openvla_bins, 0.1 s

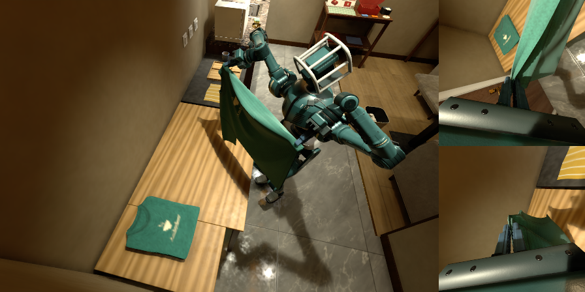R 44 -445 1084, -77 5 64, 64 14 75, 7. L 313 -13 773, -61 68 41, 65 15 74, 6. Base. Camera 1159, 3 -60 -80

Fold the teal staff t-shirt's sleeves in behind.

128 128 128 128 128 128 18 128 128 128 128 128 128 17 131 137 120
